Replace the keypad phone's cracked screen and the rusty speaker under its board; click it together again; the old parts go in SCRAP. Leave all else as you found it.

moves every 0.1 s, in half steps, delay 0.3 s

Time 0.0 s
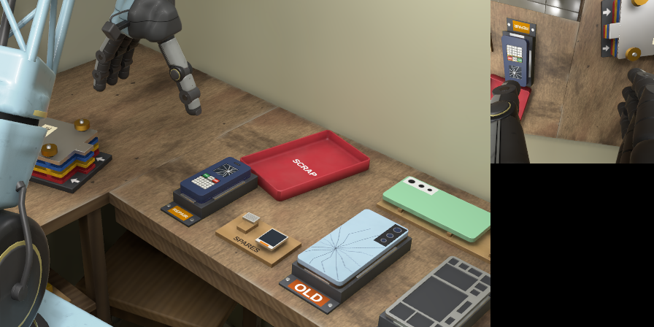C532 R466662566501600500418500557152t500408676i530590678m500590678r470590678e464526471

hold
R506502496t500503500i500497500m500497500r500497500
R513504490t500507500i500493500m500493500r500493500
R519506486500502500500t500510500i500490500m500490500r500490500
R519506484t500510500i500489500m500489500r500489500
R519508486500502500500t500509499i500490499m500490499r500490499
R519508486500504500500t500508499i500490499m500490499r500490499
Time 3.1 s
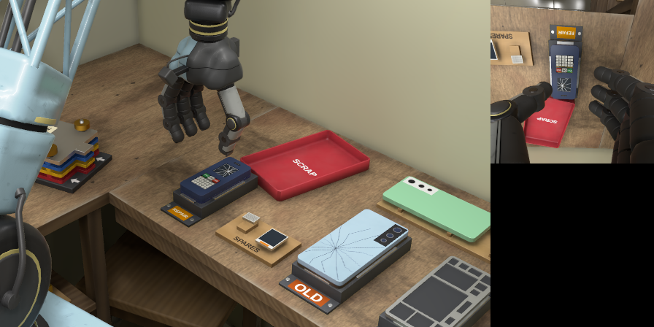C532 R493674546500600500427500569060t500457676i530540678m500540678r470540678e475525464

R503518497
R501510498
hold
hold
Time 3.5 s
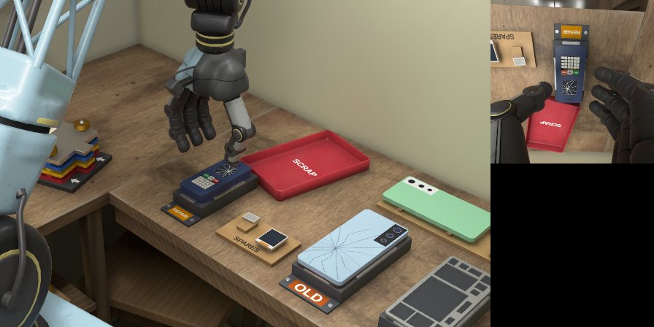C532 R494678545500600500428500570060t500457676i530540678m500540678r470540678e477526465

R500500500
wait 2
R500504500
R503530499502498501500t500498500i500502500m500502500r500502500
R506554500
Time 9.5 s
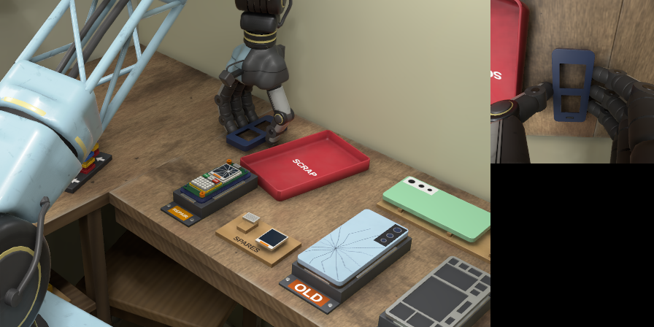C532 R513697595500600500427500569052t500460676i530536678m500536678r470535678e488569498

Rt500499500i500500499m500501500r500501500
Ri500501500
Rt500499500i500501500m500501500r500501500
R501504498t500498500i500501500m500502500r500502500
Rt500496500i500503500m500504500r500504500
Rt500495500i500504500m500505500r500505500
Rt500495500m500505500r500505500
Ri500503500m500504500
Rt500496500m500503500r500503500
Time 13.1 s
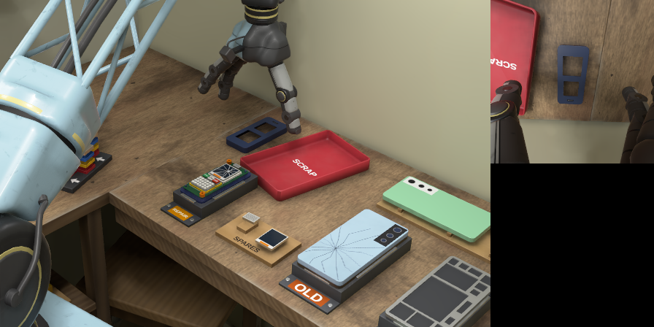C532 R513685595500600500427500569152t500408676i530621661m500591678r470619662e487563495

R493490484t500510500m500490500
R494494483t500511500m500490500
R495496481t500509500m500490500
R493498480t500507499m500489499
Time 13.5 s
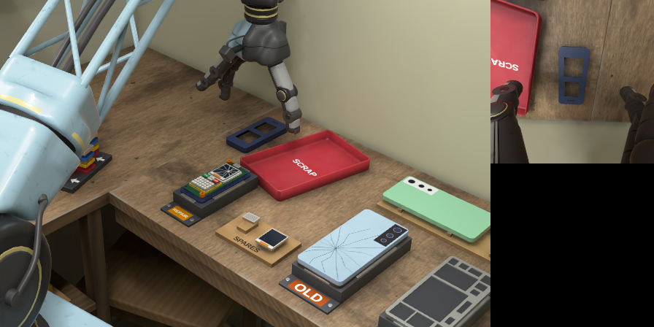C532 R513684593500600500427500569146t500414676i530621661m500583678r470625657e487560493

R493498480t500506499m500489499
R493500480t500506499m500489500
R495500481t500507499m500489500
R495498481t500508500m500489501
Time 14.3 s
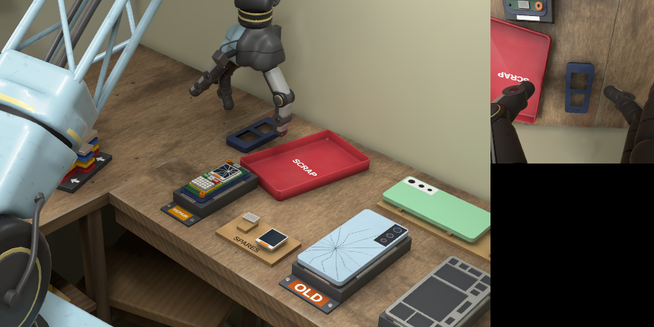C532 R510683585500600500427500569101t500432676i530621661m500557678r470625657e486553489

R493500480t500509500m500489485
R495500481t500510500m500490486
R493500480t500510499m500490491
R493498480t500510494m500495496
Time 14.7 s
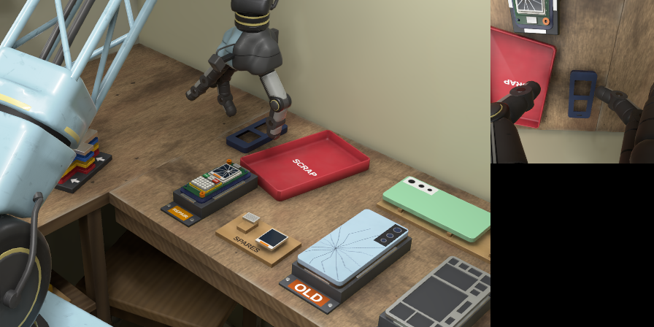C532 R509683580500600500427500569076t500441676i530621661m500541671r470625657e486550486

R493500480t500511489m500497499
R493500480t500511485m500496500
R493500480t500511487
R493498480t500510491
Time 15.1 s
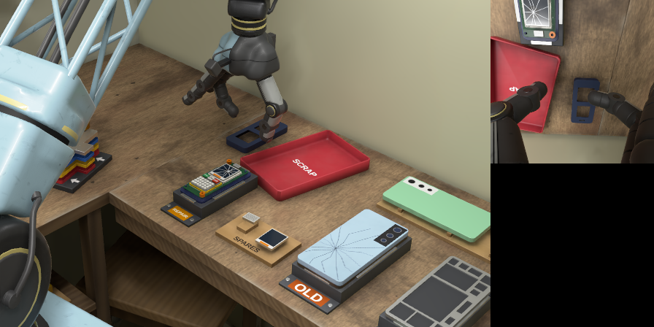C532 R507683576500600500427500569054t500453673i530621661m500531660r470625657e485547484

R493500480t500508496
R495500481t500498504i500504497m500495498e493486491
R495500481t500504502i500501499m500483492r500497503e493486491
R493498480t500496500i500504496m500501500r500500499e496488490
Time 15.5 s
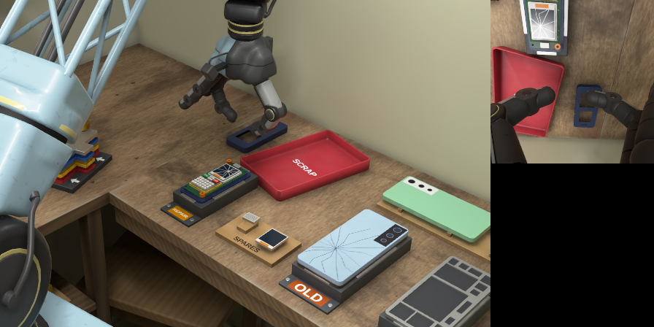C532 R506683572500600500427500569037t500467658i530621661m500527660r470625657e485544481

R494500478499500502500t500501498m500505502r500500499e498488488
R495500481t500502498m500508504r500502498
R495500481i500501499m500504502
R493498480
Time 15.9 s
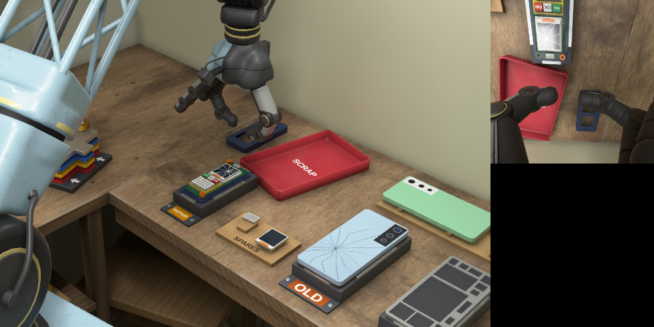C532 R505683568500600500427500569026t500468660i530622659m500518656r470623659e484542480

R493498480t500502500
R493500480
R495500481
R494500478502500501500
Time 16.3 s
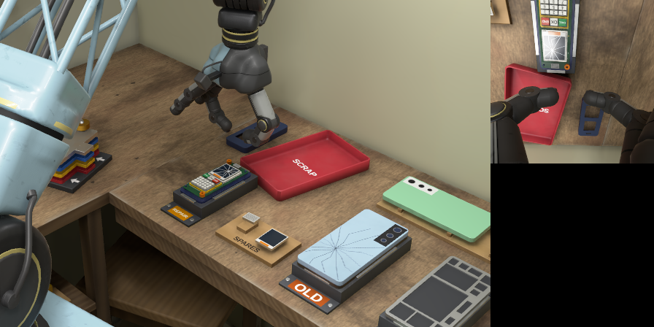C532 R503683563499600500427499568033t500470658i530625657m500526660r470625656e483539477

R493498480
R493500480
R494500483
R493502480
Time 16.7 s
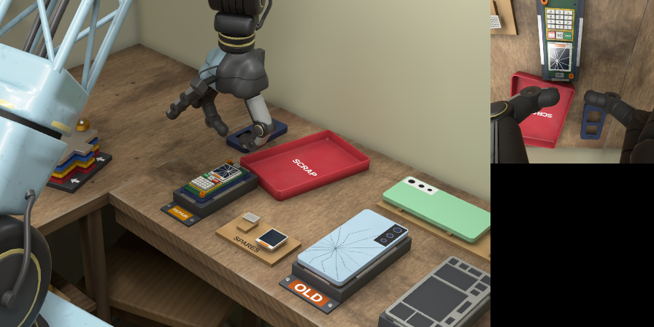C532 R502683559499600501427499568033t500471658i530625657m500526660r470625657e483536474

R493500480
R493502480
R495504481
R495506481
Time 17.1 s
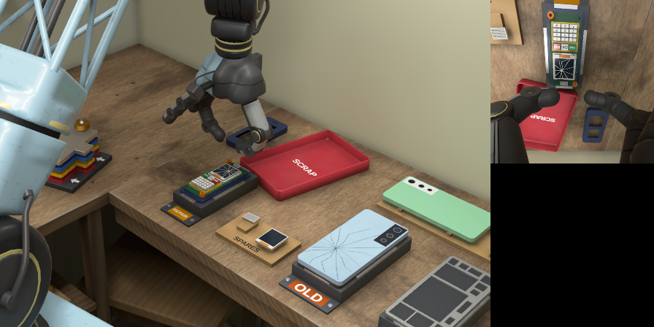C532 R501684555499600501427498568032t500471658i530625657m500526660r470625657e482534472

R494508483
R495510485
R496516488
R499518493
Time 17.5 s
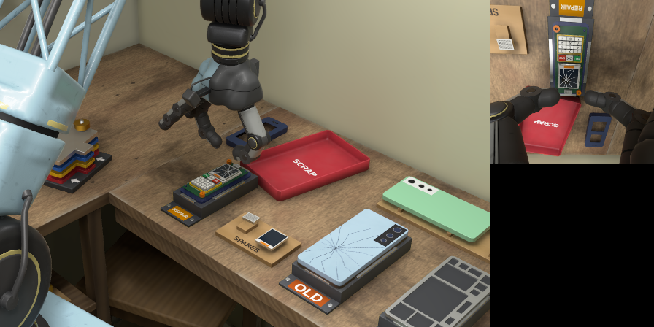C532 R500684551499600501427498568032t500471658i530625657m500526660r470625657e482533471

R499512497
R500506500
hold
hold
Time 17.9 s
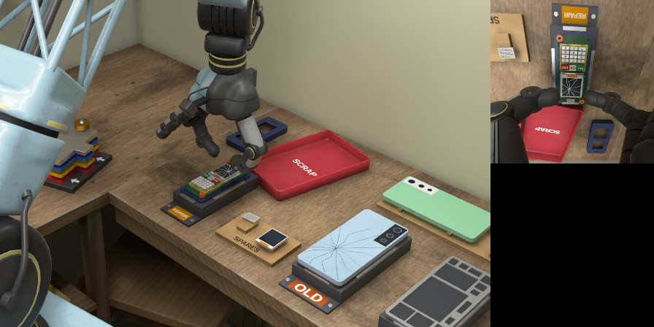C532 R499687549499600501427498568032t500471658i530625657m500526660r470625657e482533471

hold
R500508500
R500518500
R500520500
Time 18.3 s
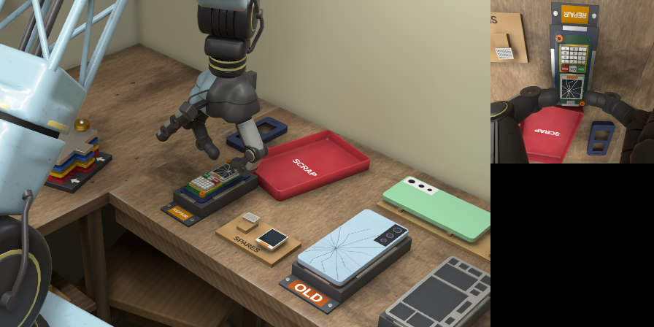C532 R499688549499600501427498568032t500471658i530625657m500526660r470625657e482533472

R500512500
R500506500
R500504500
hold
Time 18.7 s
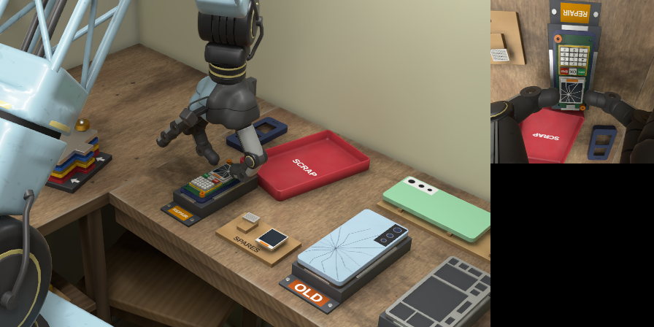C532 R499692549499600501427498568032t500471658i530625657m500527660r470625657e483535474

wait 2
R501500498t500503500m500496500
R499500497t500505500m500495500
Rm500495500
Rt500504500m500495500
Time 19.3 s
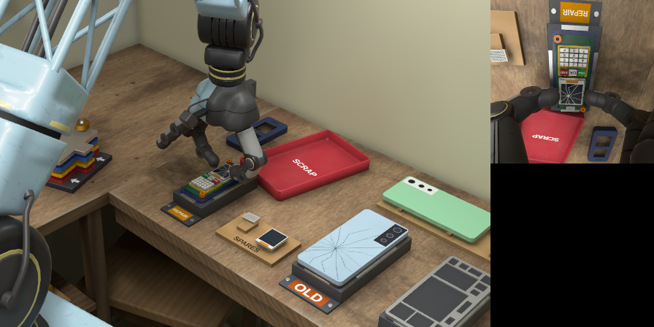C532 R499692549499600501427498568032t500471658i530625657m500527660r470625657e483536474

Rt500499499m500498499
Rt500500499i500495504m500496498r500495504
Ri500493506r500493506
Rt500502499i500493506m500496498r500493506
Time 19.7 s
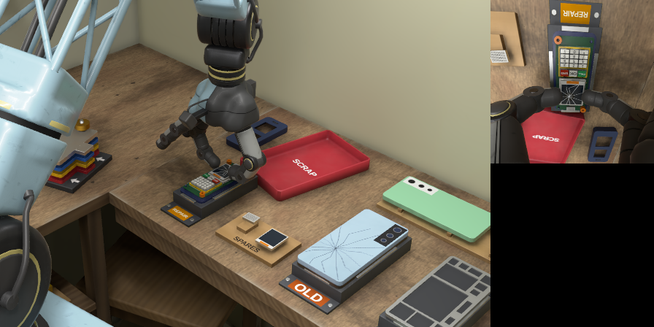C532 R499692549499600501427498568026t500474659i530625657m500523661r470625657e483535474

Ri500494505r500493506
R500498500i500493505r500493505
R500496500i500494504
R500494500i500495503
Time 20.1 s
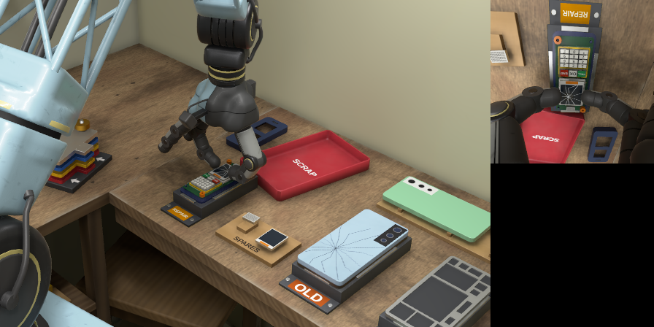C532 R499692549499600501427498568026t500473658i530617663m500522660r470618663e483535474

R500492500r500498502
R500490500
R501484498
R501480498r500500499
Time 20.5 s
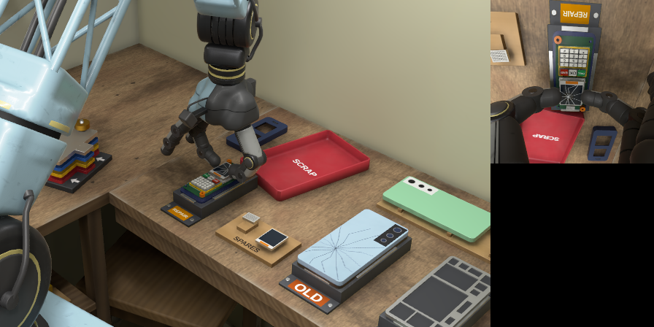C532 R499691549499600501427498568026t500473658i530611667m500522660r470612667e483535473

R500486500r500502498
Rr500502499
Rr500499501
hold
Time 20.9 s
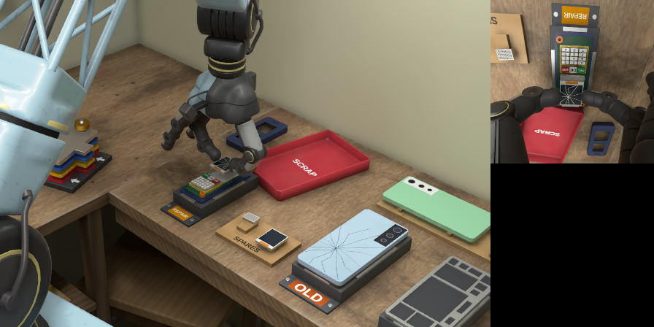C532 R499688548499600501427498568026t500473658i530611667m500522660r470611667e482533471

R504498501r500502498
R521494513501492503500
R543492526504482506500
R564494534507468509500
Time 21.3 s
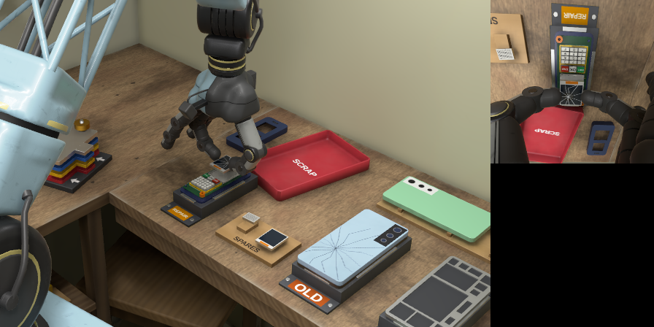C532 R499688549499600501427498568026t500473658i530611667m500522660r470608670e482533472

R576496542510456513500
R582500548510450517500
R589502553510446519500
R580520547507452516500
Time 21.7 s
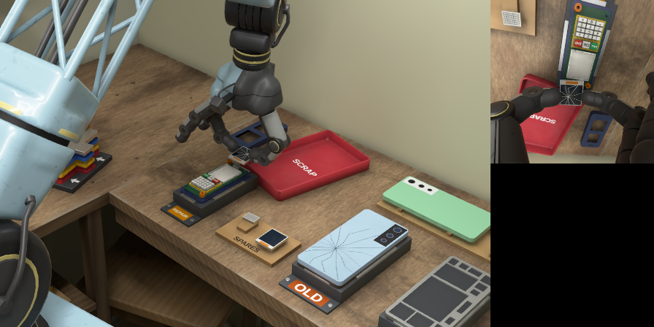C532 R508687555494600503416493554026t500473658i530611667m500522660r470611668e491537470

R565544537506464513500
R538558524503480508500
R515554510
R499534502
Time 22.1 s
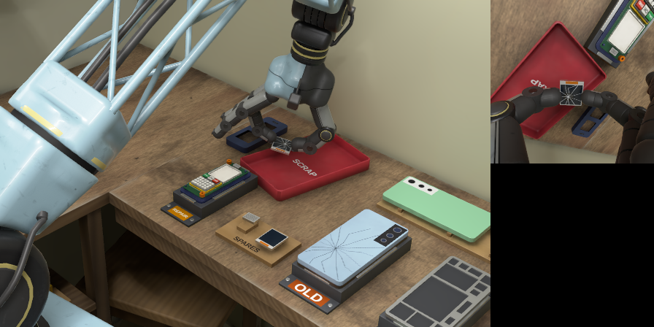C532 R527691566479598503404478517026t500473658i530611667m500522660r470611668e516559471

R496516499501500498500
hold
hold
hold
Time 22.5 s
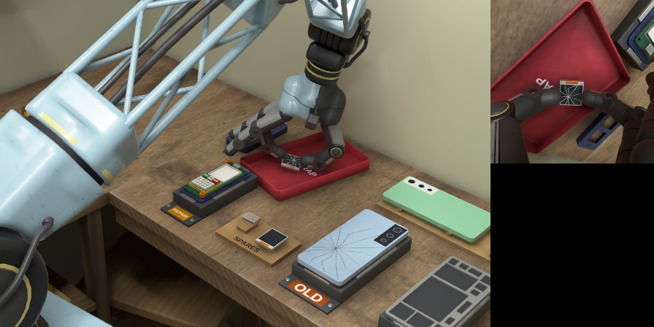C532 R529699567477597502404477514026t500473658i530611667m500522660r470611668e519566473

hold
Rt500502499m500498499r500504497
Rt500501500m500499500r500501499
Rt500499500m500501500r500501500
hold
Rt500498500m500502500r500502499
Rt500497500i500506496m500504500r500507495
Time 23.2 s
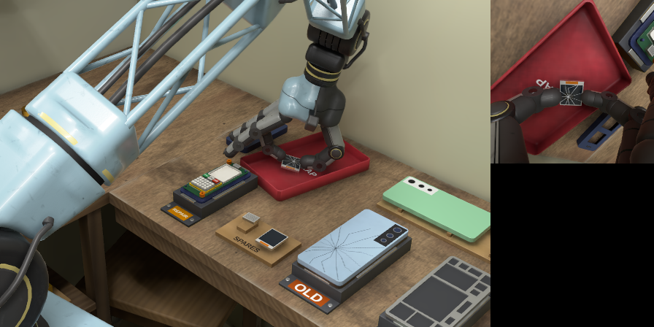C532 R529699567478597503404477514026t500473658i530611667m500522660r470609670e519565473

Rt500498500i500509493r500510492
Rt500499500i500510493r500510492
Ri500508494r500506495
Ri500506496
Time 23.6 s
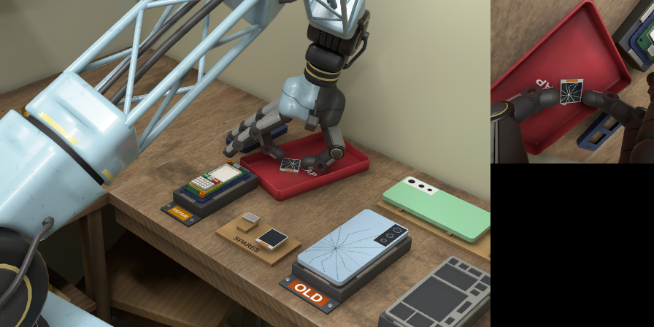C532 R529699567478597503404477514032t500471658i530615664m500526660r470616665e519565473

Ri500503497r500505496
R500496500r500504496
R500486500i500501499
R500470500
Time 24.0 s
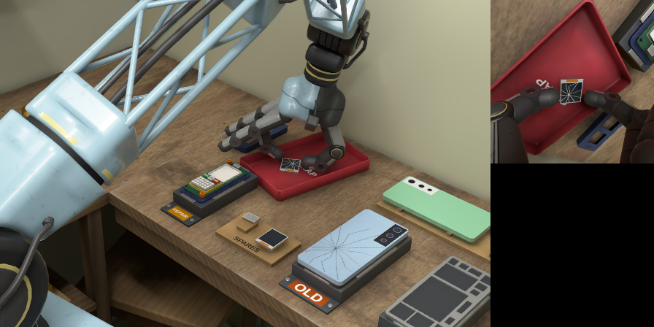C532 R529699567478597503404477514033t500470658i530624658m500527660r470621660e519565473

R500462500
R500476500
hold
R500500500
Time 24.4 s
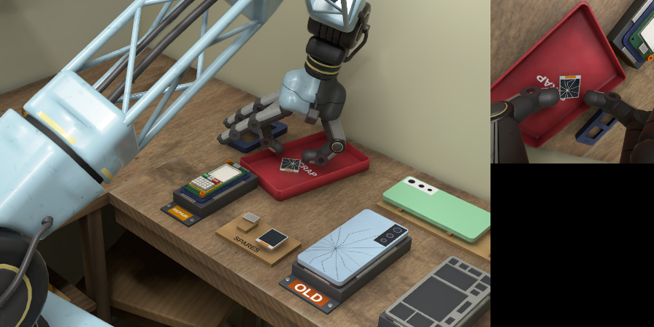C532 R529694567478597503404478514033t500470658i530625657m500527660r470624657e518562472

hold
hold
R490478494498506499500m500501500
R476458486495512496500t500499500m500502500
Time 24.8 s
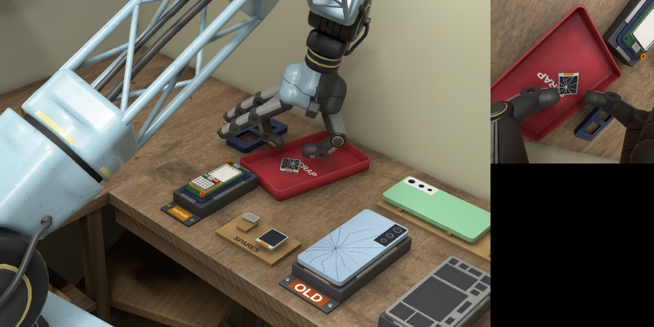C532 R529693567478597503404477514033t500470658i530625657m500527660r470624657e518562472

R458462476491520494500
R447484470486528492500
R447496470483534493500
R448498473483534493500
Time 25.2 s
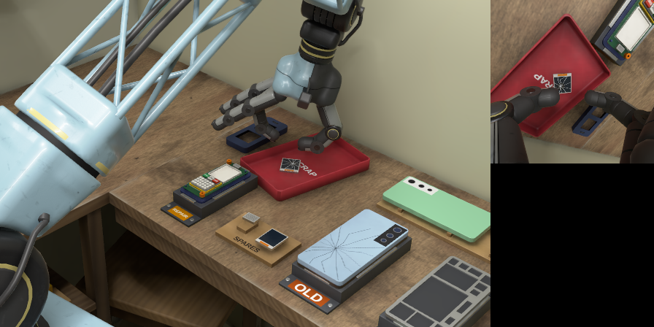C532 R525687565480598502404480521034t500470658i530625657m500528660r470624657e515557471

R453500472483534495500
R453500472482532497500
R447502470484532498500
R446508469484532498500
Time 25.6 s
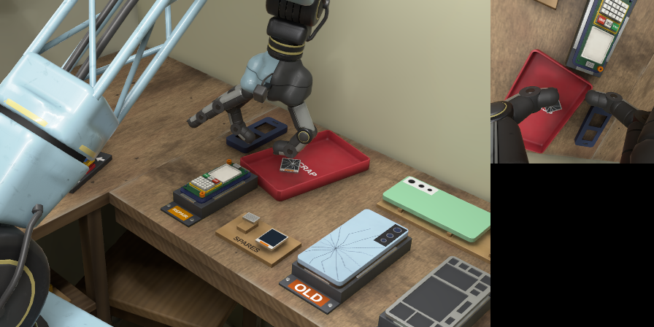C532 R513686558485599495413489549035t500470658i530625657m500529660r470624657e502547473

R456522476487522499500
R472532484492512499500
R489528491496506500500
R494516498
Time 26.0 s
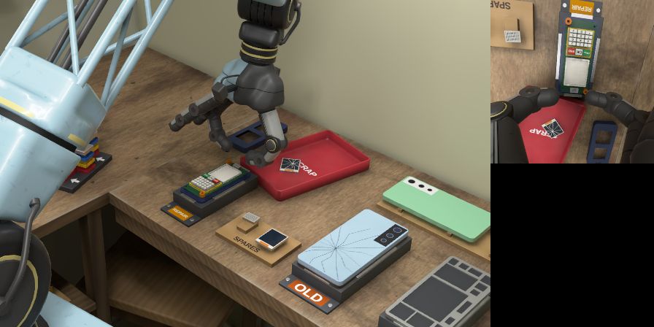C532 R502688552485598488426497567036t500470658i530625657m500529660r470624657e494544476

R500508500
R500506500
hold
hold
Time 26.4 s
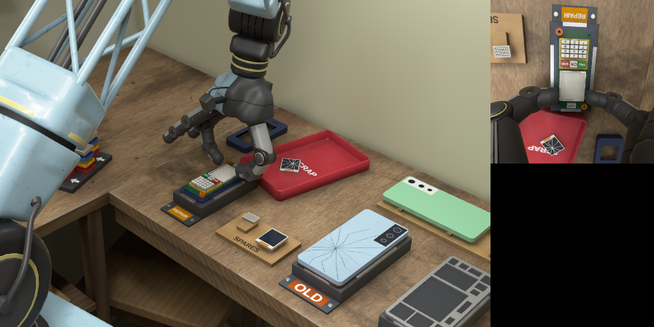C532 R501693550484598486428498569036t500470658i530625657m500529660r470624657e494546478

hold
Rt500502500m500498500
Rt500505500m500495500
Rm500495500
Rt500504500m500495500
R500500500t500499500m500498499
Rt500503498i500497503m500492496r500497503
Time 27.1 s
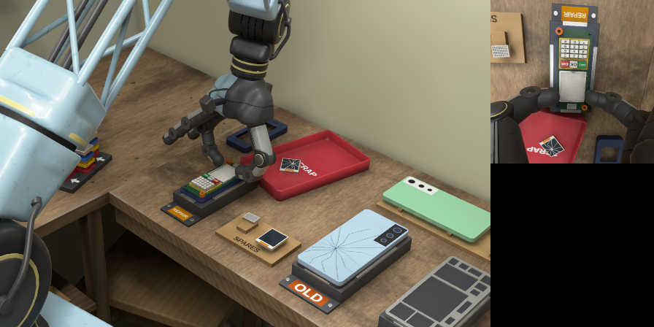C532 R501693550484598486428498569031t500472658i530625657m500526660r470624657e494546478

Rt500507496i500493506m500486493r500493506
Rt500510495m500482491r500493506
Ri500492506r500492506
Rt500511495i500492506m500481491r500492506
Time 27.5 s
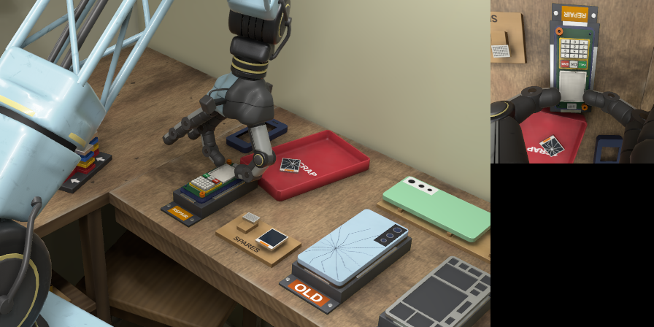C532 R501693550484598486428498569030t500472658i530623659m500525661r470622659e494546478

R500498500i500492506r500492506
Ri500492505r500492505
Ri500492505r500492505
R500496500i500492505m500481490r500492505
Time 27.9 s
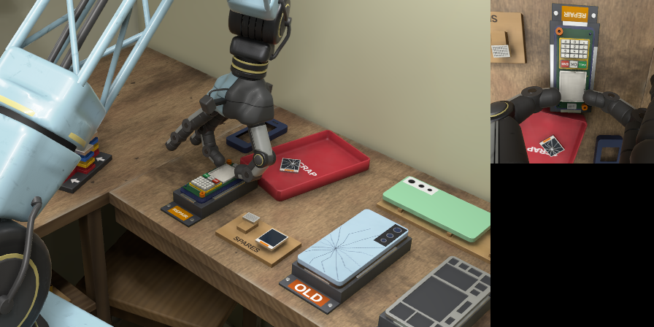C532 R501693551484598486428498569030t500472658i530613666m500525661r470612667e494546478

Ri500492505r500492505
Ri500492504r500492504
hold
R500494500
